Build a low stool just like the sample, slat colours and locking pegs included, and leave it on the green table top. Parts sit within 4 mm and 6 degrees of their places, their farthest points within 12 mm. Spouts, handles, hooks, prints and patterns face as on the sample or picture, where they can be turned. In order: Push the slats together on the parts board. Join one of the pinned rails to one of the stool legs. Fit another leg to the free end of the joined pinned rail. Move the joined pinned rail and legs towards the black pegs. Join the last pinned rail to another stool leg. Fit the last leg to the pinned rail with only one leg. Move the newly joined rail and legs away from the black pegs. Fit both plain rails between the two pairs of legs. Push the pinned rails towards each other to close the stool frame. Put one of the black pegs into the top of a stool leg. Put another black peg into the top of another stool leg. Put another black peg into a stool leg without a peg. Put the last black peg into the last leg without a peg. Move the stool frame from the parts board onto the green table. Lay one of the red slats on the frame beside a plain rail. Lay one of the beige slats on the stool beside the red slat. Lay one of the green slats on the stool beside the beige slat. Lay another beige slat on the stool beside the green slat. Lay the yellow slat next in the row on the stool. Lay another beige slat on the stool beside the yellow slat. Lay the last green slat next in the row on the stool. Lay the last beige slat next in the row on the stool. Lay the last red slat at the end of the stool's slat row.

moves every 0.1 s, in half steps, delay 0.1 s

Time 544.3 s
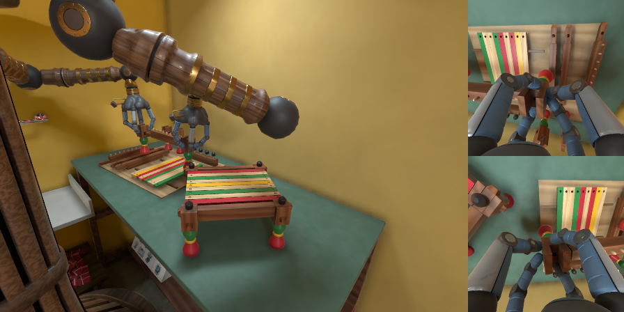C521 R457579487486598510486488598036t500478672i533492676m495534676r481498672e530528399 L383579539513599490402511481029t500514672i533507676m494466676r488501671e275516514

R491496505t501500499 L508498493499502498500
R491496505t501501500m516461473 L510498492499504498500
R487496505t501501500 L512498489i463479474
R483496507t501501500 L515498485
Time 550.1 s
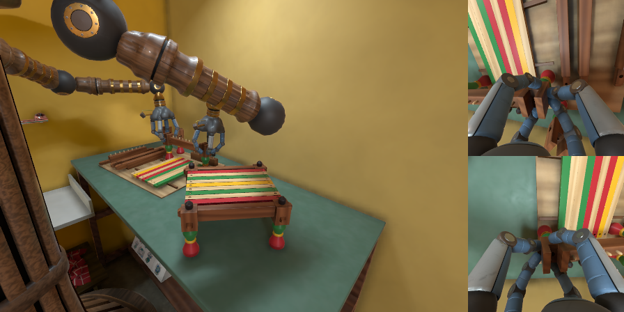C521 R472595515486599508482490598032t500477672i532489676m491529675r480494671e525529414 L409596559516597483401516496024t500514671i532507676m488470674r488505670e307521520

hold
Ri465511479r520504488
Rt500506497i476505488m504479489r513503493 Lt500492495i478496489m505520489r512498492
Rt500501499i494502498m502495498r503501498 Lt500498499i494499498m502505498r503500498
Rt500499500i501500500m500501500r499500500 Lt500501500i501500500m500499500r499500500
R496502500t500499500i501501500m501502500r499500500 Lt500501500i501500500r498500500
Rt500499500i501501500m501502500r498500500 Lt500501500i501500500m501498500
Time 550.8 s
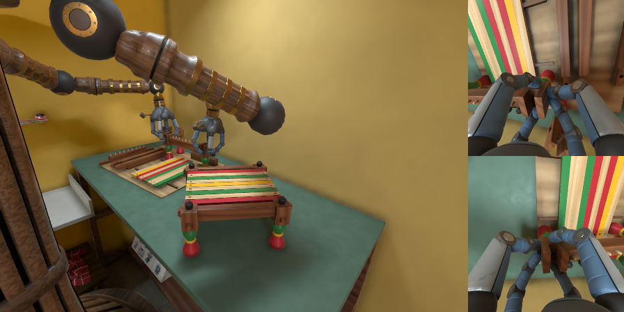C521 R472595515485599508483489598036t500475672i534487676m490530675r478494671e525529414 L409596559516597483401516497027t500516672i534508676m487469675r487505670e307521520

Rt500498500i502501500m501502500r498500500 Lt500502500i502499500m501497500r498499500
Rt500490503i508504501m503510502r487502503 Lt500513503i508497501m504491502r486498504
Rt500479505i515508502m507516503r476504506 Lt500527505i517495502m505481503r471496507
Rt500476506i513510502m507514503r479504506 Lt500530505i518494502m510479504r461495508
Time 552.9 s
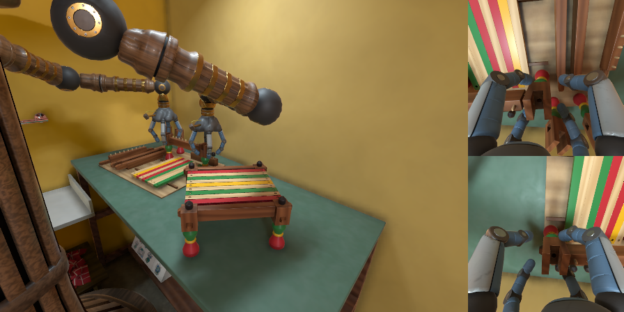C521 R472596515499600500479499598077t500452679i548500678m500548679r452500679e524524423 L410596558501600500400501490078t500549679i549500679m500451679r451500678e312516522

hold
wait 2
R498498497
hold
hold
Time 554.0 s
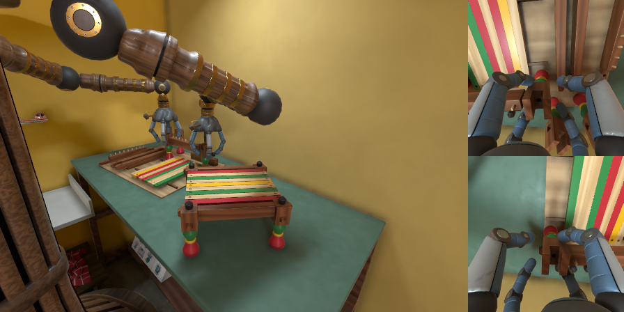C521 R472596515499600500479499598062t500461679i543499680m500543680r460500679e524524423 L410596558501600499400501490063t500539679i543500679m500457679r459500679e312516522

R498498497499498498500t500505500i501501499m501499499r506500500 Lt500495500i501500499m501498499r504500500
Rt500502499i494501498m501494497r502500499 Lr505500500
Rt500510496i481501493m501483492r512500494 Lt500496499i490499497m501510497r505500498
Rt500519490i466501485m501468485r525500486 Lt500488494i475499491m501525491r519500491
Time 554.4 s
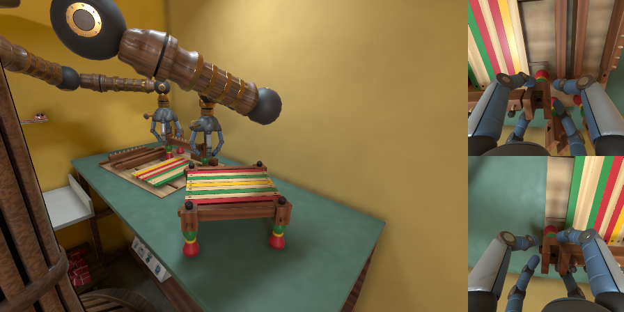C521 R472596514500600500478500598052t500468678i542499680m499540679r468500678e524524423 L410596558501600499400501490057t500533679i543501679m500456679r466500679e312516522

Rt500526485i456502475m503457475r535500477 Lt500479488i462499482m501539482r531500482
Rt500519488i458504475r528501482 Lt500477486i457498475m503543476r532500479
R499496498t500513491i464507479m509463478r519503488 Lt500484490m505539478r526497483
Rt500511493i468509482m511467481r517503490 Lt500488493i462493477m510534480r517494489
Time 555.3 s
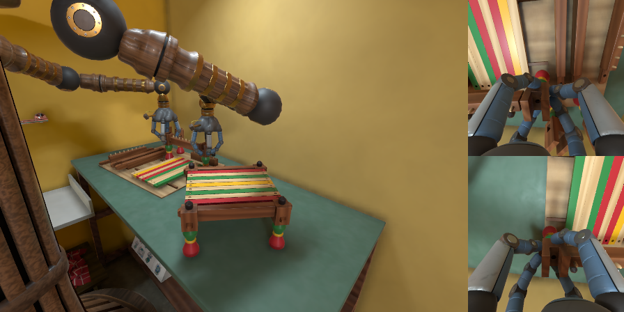C521 R472596514500600500478500598034t500479673i533493677m492533677r480498672e524524423 L410596558501600499400501490033t500519672i533506677m492467676r485505670e311516522

Rt500509495m514469483r514503493 Lt500494496m516529484r506491497
Ri470512484r513503493 Lr505491497
Ri471512484m515470483r512503493 Lt500495497m517529484r505490498
R496496500t500508496i472512485m516471484r511503494 L500496496
R494496501t500507496i472513486m516472485r510502495 L502498495t500494497i466492481e511492503
R492496502i473513486r509502495 L505498493i467491481m518529484r505490498e514492504
R489496504t499506496m517473485r508503496 L507496492500502500500t500495497i469491483m519529484r504489498e514500501
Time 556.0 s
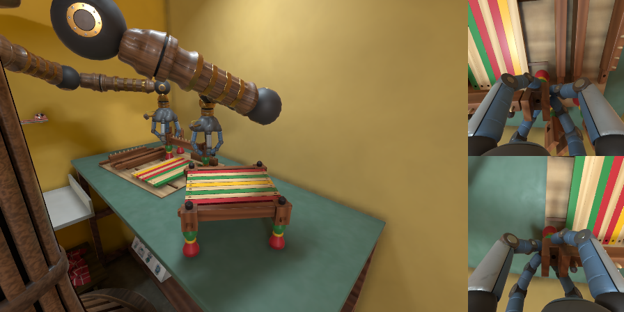C521 R472596515500600500478500598035t500478674i534493677m492533677r480498672e524524424 L410596558501600500401500490033t500520672i533507677m492467676r484505670e312515522

R485496506t499506497i474514487m517474486 L509496488i471491484m520528485r502489499
R482496508t499507496i474515486m518474485r508503496 L513496486t500496498i472491485m520527485r501489500
R480496509t499508496i473515486m518472485r509504496 L516498484i469490483
R479496507t500510494i474508487m508475487r514504492 L518498483t500492495i472492486m508525487r511494493
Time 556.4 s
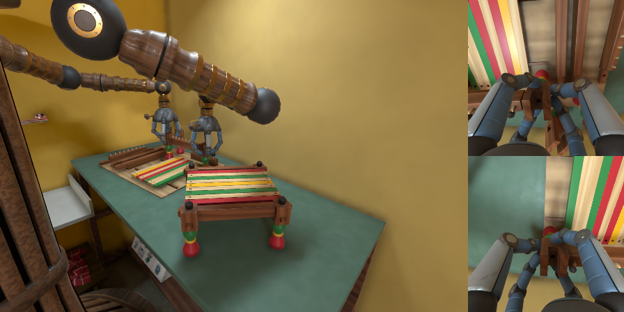C521 R471596516501600499479501598035t500477674i534492677m492531676r479496673e523524425 L411596558500600500401500490034t500522674i533508676m492469676r481505672e313515522

R479496507 L517496481
R476496511 L519496480
R475496512e491496521 L521496479t500489494i472491485m510523487r516493490
R474496510t500513493i473510486m509476487r516506491 L522496478t500487493i470491483m511525486r518493489
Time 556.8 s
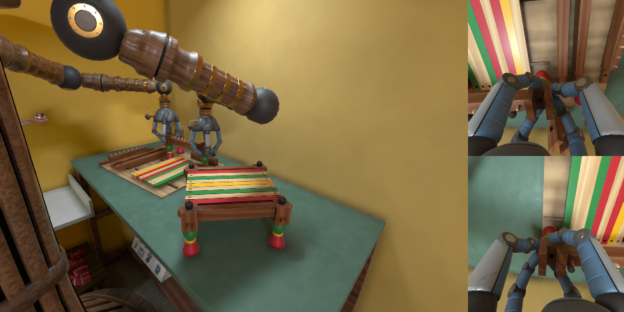C521 R470596516501600499478501598034t500475675i533489676m491529676r478494673e522524427 L412596557499600500400499490033t500525674i532510677m489472675r479508673e314516522

R472494511t500514492i472511485m509476486r517506490 L524496477t500485492i469490483r520492488
R468494513t500515492r518507490 L528496475i469490482m511525485r521492487
R469496515i471512484m510476486r518508489 L529496475
R498498497501500502500t500518491m510476486r519508489 L496498497499500498500
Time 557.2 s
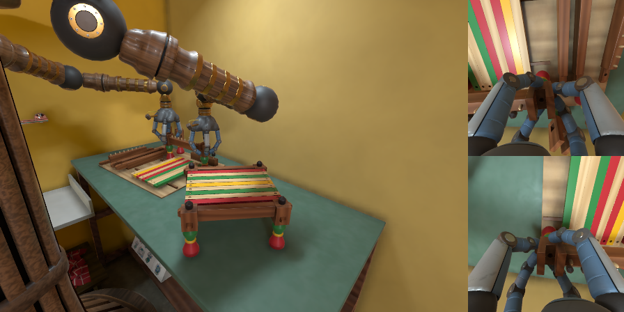C521 R470596517502600498478502597034t500473676i532487676m490526675r478491673e522523428 L412596557498600501400498490033t500527675i532512677m488474674r478510673e315515522

R499496494 L494498497498500497500
Rt500515492i470510484m510474485r519506489
Ri470508483m510471483 Lt500488493i469492482m512527484r520495488
hold
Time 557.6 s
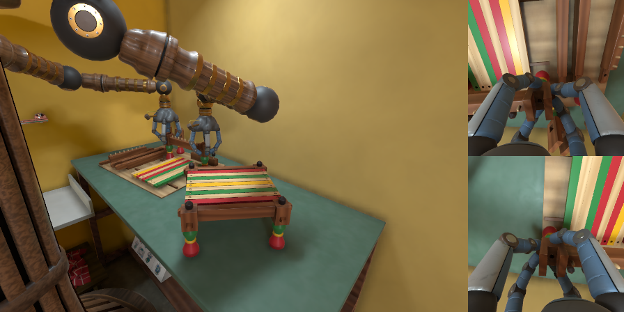C521 R470596516501600499478502597033t500476675i532491677m490529676r479495673e522523427 L411596557499600500400499490032t500523674i532509677m488471675r479506672e313516522

hold
R492496498504502503500t500508496i481504491m504482491r512503494 L502496495498500497500t500492496i480496490m505517491r513497493
R494496497t500501499i496501499m501497499r502500499 L500496496t500499499i496499499m501503499r502499499
R495496498501500502500t500499500i501500500m500501500r499500500 L500496496501500497500t500501500i501500500m500499500r499500500
Rt500499500i501501500m501502500r499500500 Lt500501500i501499500m501499500r499500500
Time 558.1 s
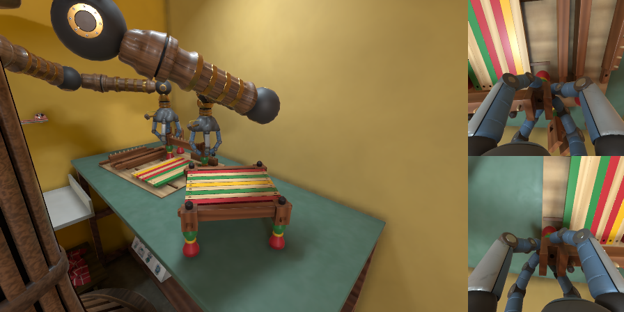C521 R470596516500600500478500598036t500474675i534490677m489530676r478494673e523524426 L411596557501600500400501490035t500525675i533510678m487470675r477506673e313516522

Rt500499500i501501500m501502500r498501500 L499496498500500500500t500501500i501499500m501498500r499499500
R495494498t500498500i502501500m501503500r498501500 L499494498t500502500i502499500m501498500r499499500
R496482497t500490501i508504500m504509501r489503502 L498482497t500511501i508496500m504490501r489497502
R497466499t500480502i516508501m505518502r478505504 L498466497t500521503i517495501m508481503r477495504
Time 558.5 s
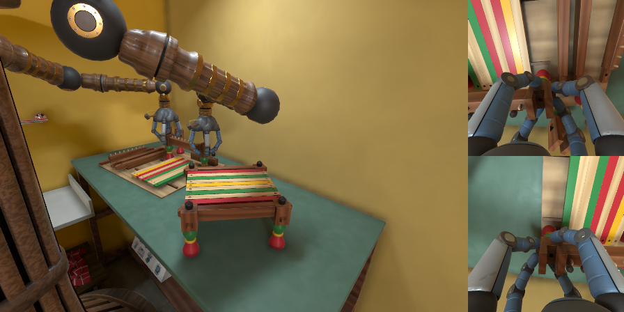C521 R470594516500600500478500598045t500470676i537491677m490534676r473495674e523524426 L412594557501600500400501491044t500530675i537508678m489466675r473506674e313516522

R499446498t500476502i518507501m508519502r471505504 L496446497t500524503i517493501m510478503r468494504
R495432503t500485502i511505501m506513502r481503503 L493430499500498500500t500515502i511495501m507486502r480497503e499466510
R480430525500502500500i504503501m505506501r492501502 L483422498500492500500i504496500m504495501r492499501e490462510
R460440552500506500500i500502500 L469428494500482500500e476472506
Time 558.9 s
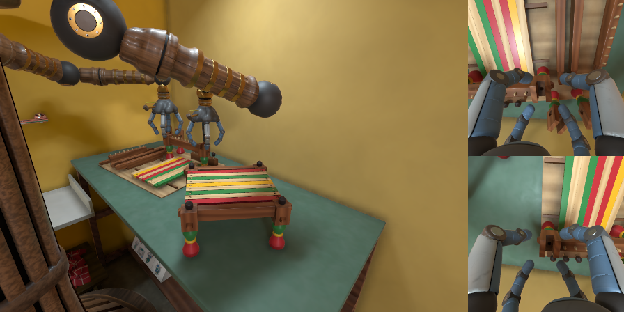C521 R468581518500600500479500598085t500447679i553499679m499552679r447500679e523518430 L410580557501600501401501488086t500552678i552501679m499447679r446501678e310509524

R444466580500510500500e452474591 L435466490499458498500e445500496
R430488596500510500500e435480601 L403508486497434499500e418528484
R424496602500510500500e423488600 L387538483497424499500e406548470
R426496601503512501500e417488597 L386552481497422499500e405558461
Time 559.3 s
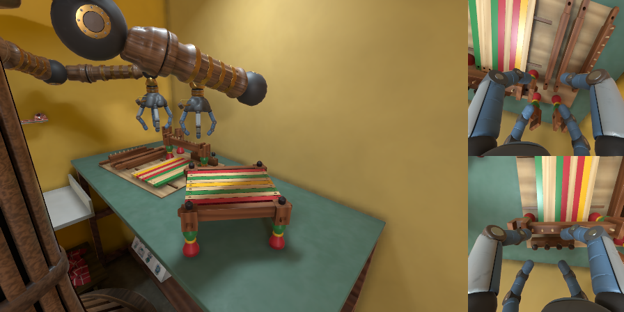C521 R454577539499600499486501599086t500447679i553500679m500552679r448500679e510513451 L392580554501600501416501446086t500553679i552500679m499447679r447501678e292513520

R427498600503512501500r499500500e413484590 L387558478498420501500m501500500e409562452
R429498599503512501500e402482587 L390558479498420501500e414562445
R430498601504512500500e394480582 L390556479498422501500e418560438
R430498601504512500500e387478577 L392556478498424501500e424560433
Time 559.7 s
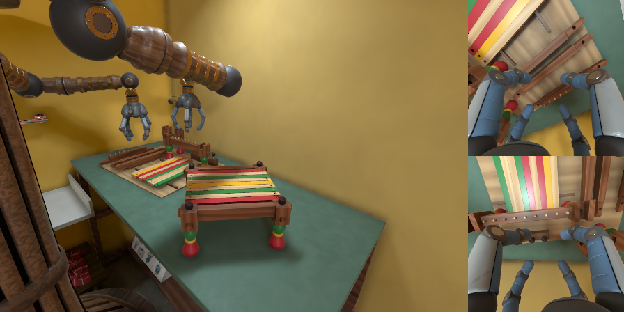C521 R438576562498600499496501600086t500447679i553500679m500553679r447500679e489508470 L367593550502600500463501407086t500553679i552500679m500447679r447501678e270527507

R435498593504510500500 L400552480498428501500e434556431
R445498581504508500500 L411544483498436501500e449548437
R461496558504506500500 L437532485498454501500e467534454
R479498532504504500500 L465518490498472501500
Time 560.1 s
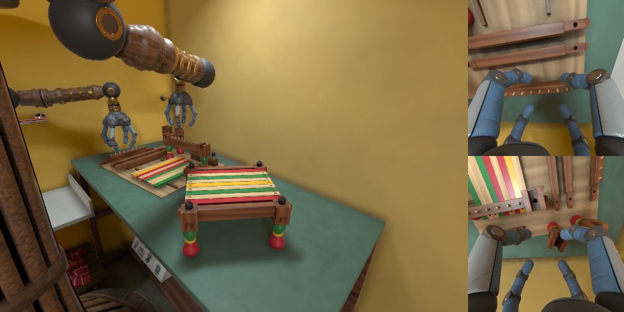C521 R425576580498600499502501600086t500447679i553500679m500553679r447500679e466503483 L347603547502600500510500401086t500553679i552500679m500447679r447501678e257538492

R496500514 L486506496
L498500497501498502500
hold
L501498497
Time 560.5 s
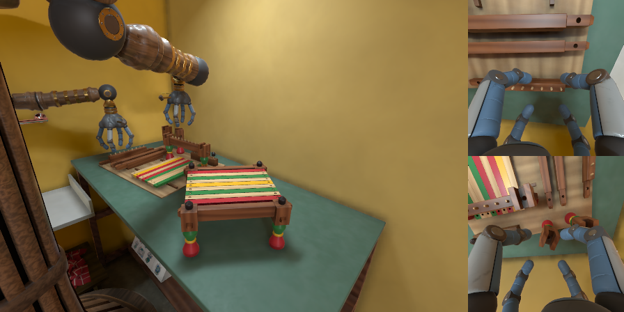C521 R425576582498600501503499600086t500447679i553500679m500553679r447500679e464503484 L345604546502600500516500401086t500553679i552500679m500447679r447501678e256539491

hold
hold
R503498496
R504498495 L503498498
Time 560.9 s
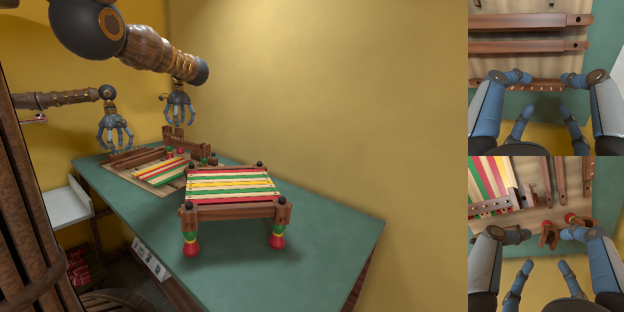C521 R424576582498600501503499600086t500447679i553500679m500553679r447500679e464503484 L345604546502600500516500401086t500553679i552500679m500447679r447501678e256539491

R504498495
hold
hold
R500504496499510498500t500503500i498500500m500497500r503500500 L501500497t500498500i498500500m500503500r502499500
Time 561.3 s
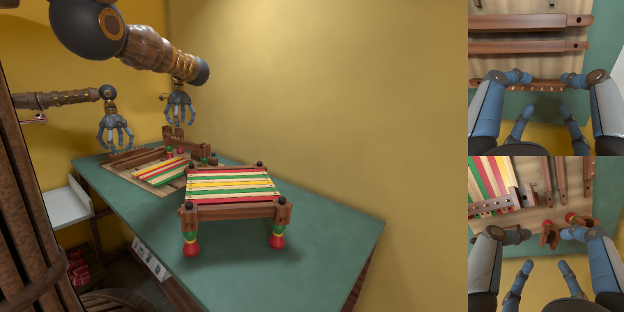C521 R425576582498600501503499600086t500447679i553500679m500553679r447500679e464503483 L345604547501600500515500401086t500553679i552500679m500447679r447501678e256539491

R501510493499518498500t500503499i496500499m500495499r505500499 L501502497t500492500i492500500m500508500r507499500
R500514491499524498500t500513496i482500495m500482494r519500494 L500506500t500489500i489500500m500512500r511500500
R501518490499528498500t500502500i497500500m500498500r502500500 L500508500t500489500i489500500m500512500r511500500
R500522488499526498500t500509498i488500497m500488497r513500497 L502508499500502500500t500489500i489500500m500512500r511500500
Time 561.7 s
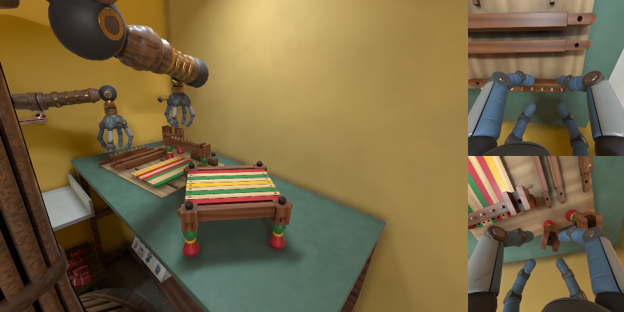C521 R424580581500600500521500598066t500456677i542500676m500541676r459500676e463505483 L345606547502600500515500401064t500542679i543500679m500458679r457500678e256540490

R501526490500522500500t500496502i506500503m500507503r493500503 L500508500t500494500i490500500m500505500r511500500
R502530495500514500500i506500502 L500508500t500496500i495500500m500505500r504500500
R502534495 L500508500t500497500i496500500m500504500r504500500
R500534496 L500508500501502502500t500494497i491500496m500511496r508500496
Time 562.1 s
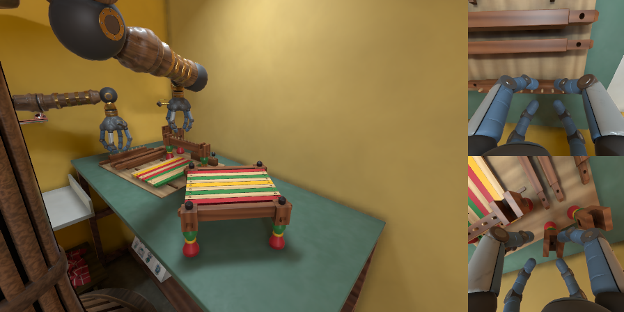C521 R424587580500600499532500595075t500453679i547500678m500547679r453500679e462509483 L345608547502600500515499401050t500534679i534500679m500465679r465500679e257541490

R501532497 L500508500t500499500i499500500m500502500r501500500
R501528497 L502508499t500495498i492500497m500509497r508500497
R503522496 L501508497t500487495i481500491m500519491r519500492
R503510496 L501508497t500500501i499500500m500501500r500500501
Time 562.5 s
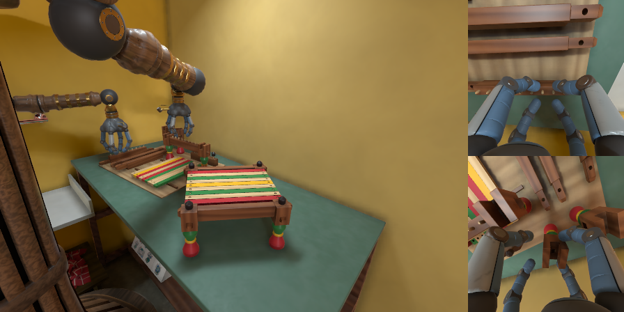C521 R425594580500600499532500595076t500452679i548500679m500548679r452500679e460512482 L345610548501600500514500401030t500526676i523500675m500477675r476500675e257541490

L501510497t500506503i510500504m500490504r492500504
L501518497t500509504
L501524497e508504502
L503530496m500492504
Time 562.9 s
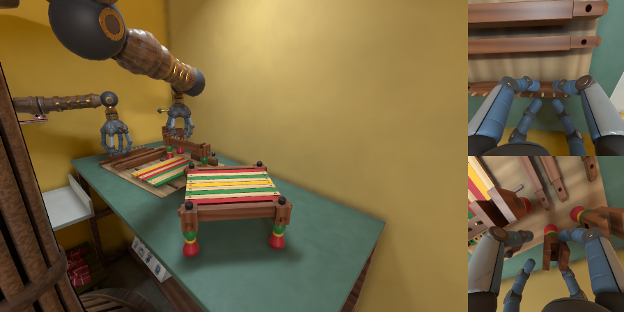C521 R425594580500600500531500595076t500452679i548500679m500548679r452500679e460512482 L345613548501600501514501401038t500532679i532500678m500475674r469500678e257542489

R499500498 L502534495m500489506
L502532492m499486509
Lm499483511
Lt500498499i499500500m499482510r501500500
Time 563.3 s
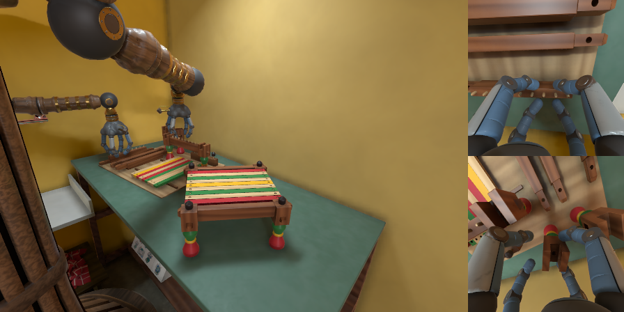C521 R424594580500600500531500595076t500452679i548500679m500548679r452500679e460512482 L345614549501600503514503401036t500533679i533500678m501477671r468500678e257542489

Lt500494497i493500497m499491506r507500497
Lt500490496i487500494m500498504r513500494
Lt500488495i483500492m500504502r517500492
Lt500486494i481499491m500508501r517500492
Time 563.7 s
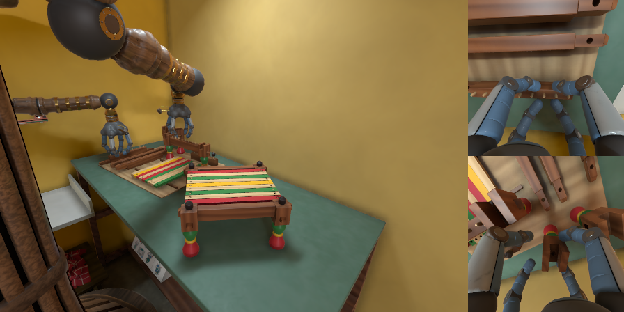C521 R424594580500600500531500595076t500452679i548500679m500548679r452500679e460512482 L345614549501600503514502401030t500528677i527502675m500479668r476499675e257543489

R502496499 Lt500488494i485498493m500504502r514501493
Lt500494497i492498497m500495506r509503496
Lt500498499i498498499m500489509r504504499
Lt500501500i501497501m500486510r501505500
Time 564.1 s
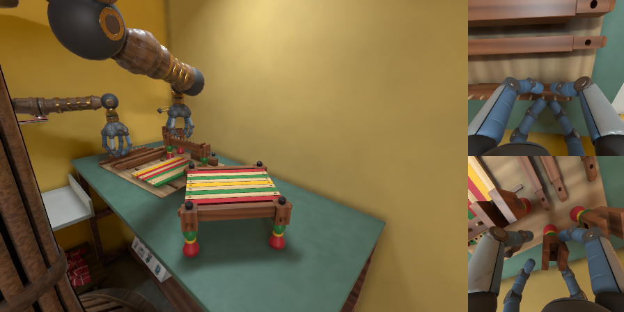C521 R425594580500600500531500595076t500452679i548500679m500548679r452500679e460512482 L345615548501600501514501401021t500526676i523503674m500486666r476495675e258543489

Lt500502501i503497502m500484511r499505501
L500514496t500503502i505497503m500482512r496504502
L500504496i505497502m500481512r496504502
L502490495t500502501i504498501m500480512r496503502
R503498496 L503476496t500502500i503499501
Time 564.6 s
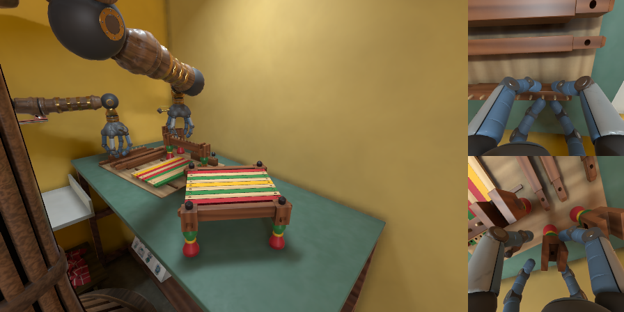C521 R425594581500600500531500595076t500452679i548500679m500548679r452500679e460512482 L345614548501600500514500401027t500529678i529500677m500483668r471498677e257543489

L501466497t500503501i504500502m500484510r496502502
L501462497t500503501m500492506e497482511
L501472497m500499502
Lm500502499r499500500
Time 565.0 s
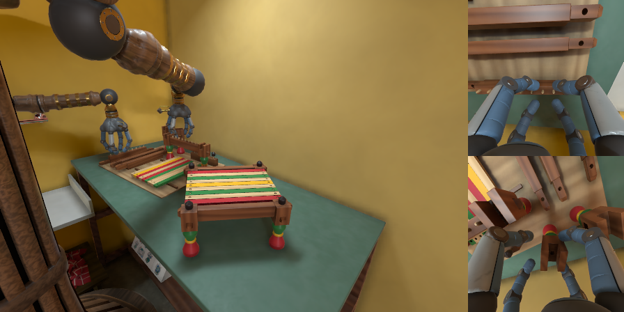C521 R425594581500600500531500595076t500452679i548500679m500548679r452500679e460512482 L345608548501600500514500401049t500532679i532500679m500464680r468500679e256540491

hold
Lt500501500i501500500
L501506497t500503500i504500500m500497500r497500500
L498520497501500502500t500503500
L498530497r497500500
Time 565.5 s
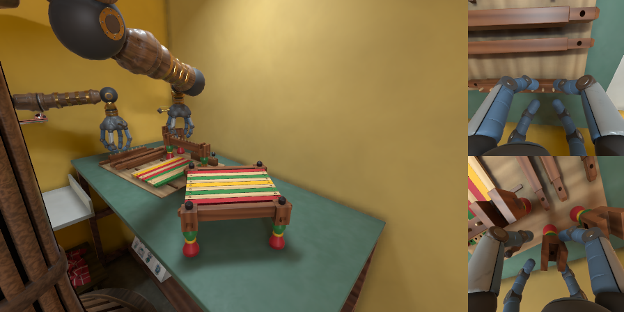C521 R425594581500600500531500595076t500452679i548500679m500548679r452500679e460512482 L345608548501600500514500401050t500535679i535500679m500465679r466500679e257540490

L499534498i501500500
L501532497
L501526497
L501514497
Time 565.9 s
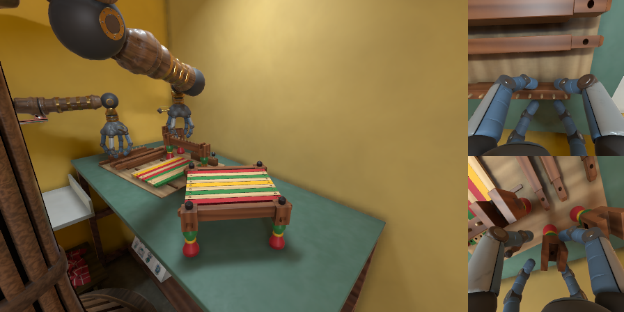C521 R425594581500600500531500595076t500452679i548500679m500548679r452500679e460512482 L344616548500600500514500401053t500536679i536500679m500464679r464500679e258544489

L501504497
hold
hold
Rt500503500i497500500m500496500r504500500 Lt500496500i496500500m500505500r504500500
Rt500509500i491500500m500491500r510500500 Lt500495500i495500500m500506500r506500500
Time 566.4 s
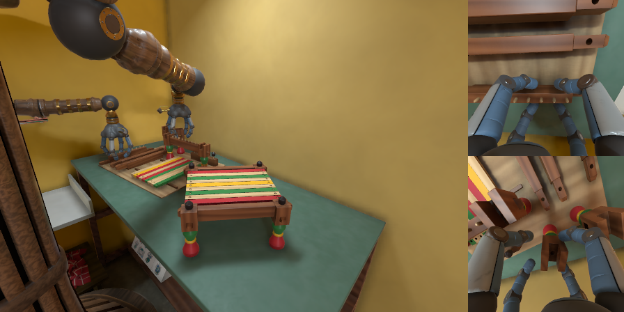C521 R425594581500600500531500595075t500453679i548500679m500547679r453500679e460512482 L344617548500600500514500401051t500535679i536500679m500464679r464500679e258544488

R500498496t500512500i489500500m500488500r513500500 Lt500495500i495500500m500506500
R500498496501500502500t500512500i488500500m500488500r513500500 Lt500495500i494500500m500506500r506500500
Rt500512500i502501500m501501500r513500500 Lt500495500i495500500m500506500r506500500
Rt500501499i494502498m502494497r504500498 Lt500495500i494500500m500506500r506500500
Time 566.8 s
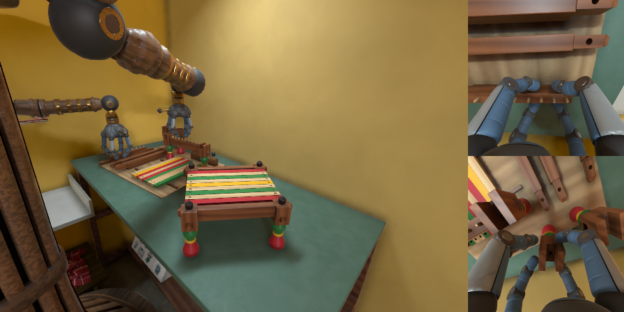C521 R424594581500600500531500595052t500468679i541498680m498540680r468500680e461512482 L344617548500600500514500401038t500529679i530500679m500471680r471500680e258544488

Rt500507495i481502491m502480491r514500491 Lt500495497i492500496m500508496r508500496
Rt500515490i465502483m502465483r526501483 Lt500484491i476500487m501524486r524501486
Rt500522486i458503476m502459476r534501477 Lt500475484i464499476m501537475r537501475
Rt500518489m505463478r528503483 Lt500473483i463497474m503538473r538503473
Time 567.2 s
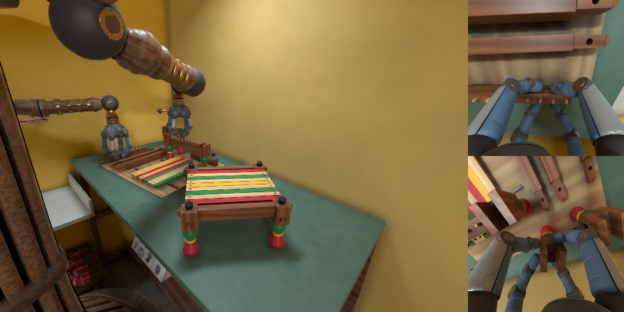C521 R424594580500600500531500595034t500478672i536494677m493532676r481496671e461513482 L344617548500600500514500401027t500524677i522504676m496478676r477495677e258544488

Rt500510494i461508477m509465479r518505489 Li468493478m506534476r535507475
Rt500506497i462509477m512466479r513508492 L501494497t500476485i471490480m508532478r531512479
Rm513465478r509509495 L502482499i471487480r530514479
R503494496i461510476m514464477 L502466499i471486480r530516479e500482516
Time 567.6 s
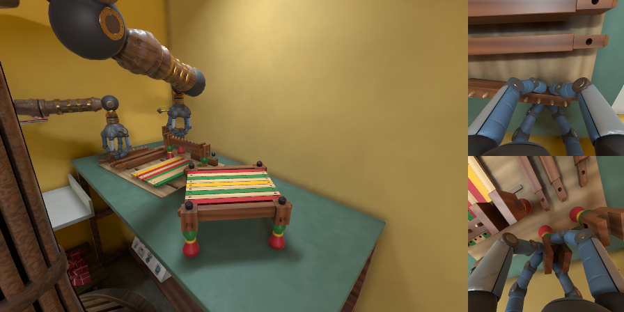C521 R425594580500600500531500595030t500481670i534493676m492531675r486494668e461513482 L344616548500600500514500401024t500523676i520507675m496480675r480492675e258544489

R503482496r509509496 L501444497e497472520
R502464495t500505497i461510475m515464476r508509495 L501426497i471484480m509532478r530518479
R500444496i460511475m516463476r508510496 L503420496i471483480r530519479
R503428496i460511474m516463475r507510496 L503420496500502500500m510532478r530520479
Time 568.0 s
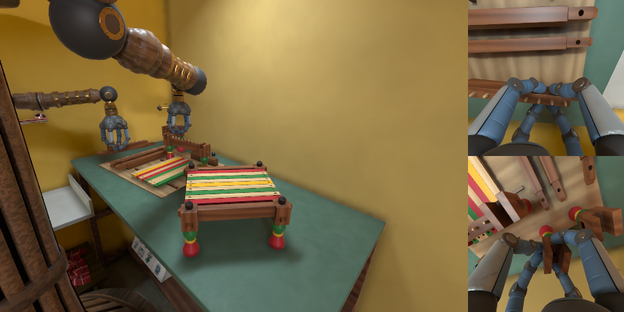C521 R425587580500600500531500595030t500481670i534493676m492531675r486494669e463510482 L344602548500600500514500401024t500523676i520507675m495480675r480492675e256538492

R503422496t500505498m517463476 L507420496498506501500i471482479r530522479e502464529
R502420495m518464476r506511497 L515420494500510500500t499476485i470481479r530523478e507458533
R502420492t500504498i460512474 L530418488500520500500t499476485i470480479m511532478r530524478e516458537
R506418485500498500500m518465477r505511498 L546422479500534500500t499476485i470479479r530525478e526456543
